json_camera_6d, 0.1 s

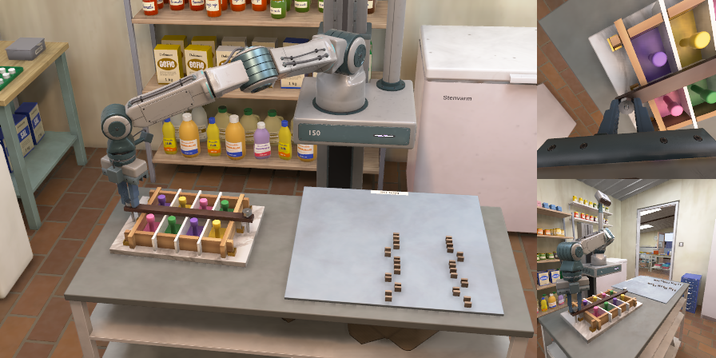R -352 54 1660, 3 85 53, 86 25 -44, 22. Base. Camera 1009, -3 -84 -54
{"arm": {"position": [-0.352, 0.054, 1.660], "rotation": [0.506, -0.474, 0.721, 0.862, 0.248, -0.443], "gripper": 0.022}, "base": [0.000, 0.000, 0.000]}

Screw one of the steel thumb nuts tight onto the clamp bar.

{"arm": {"position": [-0.353, 0.053, 1.661], "rotation": [0.499, -0.476, 0.724, 0.866, 0.244, -0.436], "gripper": 0.034}, "base": [0.000, 0.000, 0.000]}
